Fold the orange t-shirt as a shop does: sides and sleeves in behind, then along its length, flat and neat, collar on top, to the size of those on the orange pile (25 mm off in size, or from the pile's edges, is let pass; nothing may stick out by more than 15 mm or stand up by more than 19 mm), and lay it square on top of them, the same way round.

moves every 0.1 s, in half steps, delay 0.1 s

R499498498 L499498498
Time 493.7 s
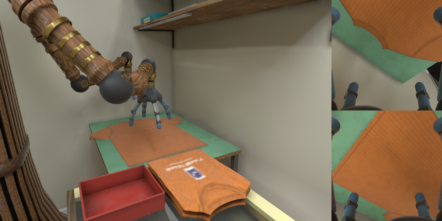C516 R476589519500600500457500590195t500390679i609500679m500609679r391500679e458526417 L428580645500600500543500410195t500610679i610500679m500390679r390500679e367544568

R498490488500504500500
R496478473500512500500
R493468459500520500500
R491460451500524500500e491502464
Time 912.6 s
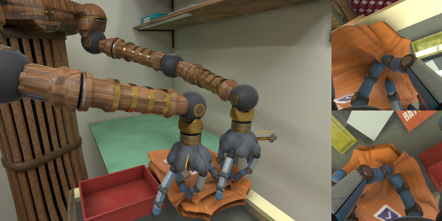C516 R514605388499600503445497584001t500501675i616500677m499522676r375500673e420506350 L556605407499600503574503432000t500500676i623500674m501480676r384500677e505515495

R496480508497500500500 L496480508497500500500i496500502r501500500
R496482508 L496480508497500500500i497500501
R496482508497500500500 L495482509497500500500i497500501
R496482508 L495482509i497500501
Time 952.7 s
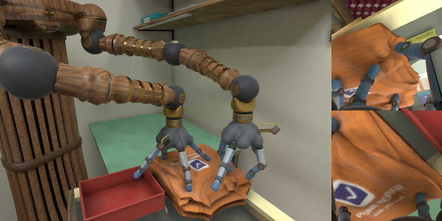C516 R505607424500600501463499593195t500390679i646500658m500610679r356500659e429507359 L558599406501600500571500430046t500533679i646500658m500468679r354500657e508502496

hold
Rt500501501
Rm501499501
Rt500502501
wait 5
Rm500499500 L501498492
L503500482
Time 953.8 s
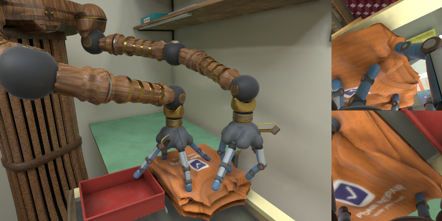C516 R505607424500600501463499593195t500390679i646500658m500610679r356500659e429507359 L558599405500600500571499430046t500533679i646500658m500468679r354500657e508502494

L502504475
L504506473
L504508476
L502510480
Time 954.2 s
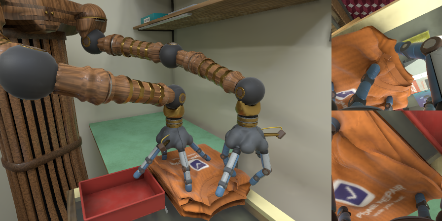C516 R505607424500600501463499593195t500390679i646500658m500610679r356500659e429507359 L560601399500600500571500430046t500533679i646500658m500468679r354500657e503505485

L499512486
Rm501499501 L498516491
L496518495
L495522497
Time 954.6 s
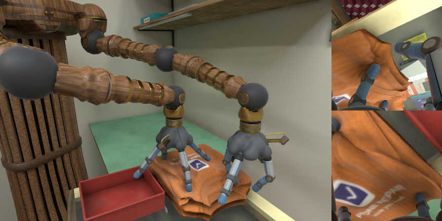C516 R505607424500600501463499593195t500390679i646500658m500610679r356500659e429507359 L560605396500600500571500430046t500533679i646500658m500468679r354500657e498508478

L494522499
L494520502
L494510505
Lm499499500
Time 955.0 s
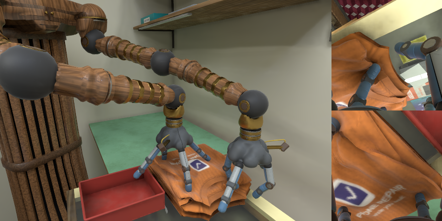C516 R505607424500600501463499593195t500390679i646500658m500610679r356500659e429507359 L560609396500600500571500430045t500533679i646500658m501469678r354500657e495511474

Rm501499500
Lm499497501
hold
Rm501499500
L497498503
L500500503m499496502
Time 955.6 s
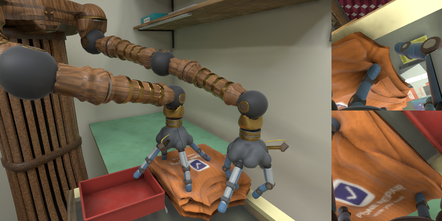C516 R505607424500600501463499593195t500390679i646500658m500610679r356500659e429507359 L560609396500600500571500430045t500533679i646500658m500468678r354500657e494511473

hold
hold
L495502507m500499501
hold
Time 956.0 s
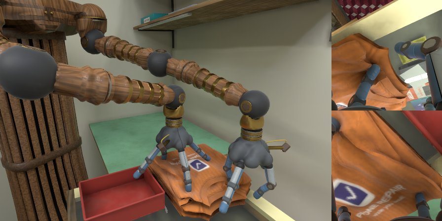C516 R505607424500600501463499593195t500390679i646500658m500610679r356500659e429507359 L561609395500600500571500430047t500533679i646500658m499466679r354500657e491511470

hold
Lm501500501
hold
L495502507496500498500m502500501
